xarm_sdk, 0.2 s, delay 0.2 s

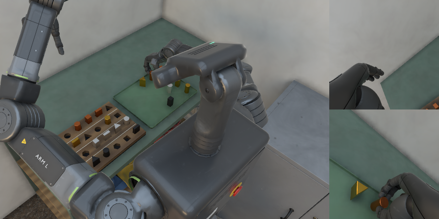R 590 -406 51, 0 0 -100, 100 7 0, 16, tips 16 33 123, 23 63 124, 5 64 124, -10 40 61, -21 40 55. L 566 49 454, 0 0 -100, -100 0 0, 96, tips 15 12 123, 21 -106 124, 4 -106 125, -13 -107 122, -28 -104 102. Base. Camera -172 323 992, 44 -49 -75, -69 -72 7
right.set_servo_cartesian([589.6, -405.5, 50.9, -179.8, 0.0, 93.8])
right.set_gripper_position(138)
right.move_thumb(16.0, 33.0, 123.1)
right.move_index(23.3, 63.3, 124.4)
right.move_middle(5.4, 63.7, 124.2)
right.move_ring(-9.7, 40.3, 61.4)
right.move_little(-21.0, 39.8, 55.4)
left.set_servo_cartesian([565.7, 49.3, 454.0, 179.9, 0.0, -90.0])
left.set_gripper_position(850)
left.move_thumb(15.1, 12.0, 123.1)
left.move_index(21.1, -105.7, 124.2)
left.move_middle(4.0, -106.2, 125.3)
left.move_ring(-12.5, -106.9, 121.5)
left.move_little(-28.1, -104.4, 102.2)
base.move(0.0, 0.0, 0.0)

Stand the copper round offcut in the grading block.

right.set_servo_cartesian([586.3, -395.5, 105.3, -179.9, 0.0, 96.8])
right.set_gripper_position(6)
right.move_thumb(17.0, 53.1, 116.0)
right.move_index(21.6, 52.6, 120.7)
right.move_middle(6.0, 52.1, 120.3)
right.move_ring(-9.6, 41.3, 56.7)
right.move_little(-20.9, 40.5, 52.0)
left.set_servo_cartesian([565.5, 49.6, 454.2, 180.0, 0.0, -90.0])
base.move(-0.1, -0.1, 0.0)
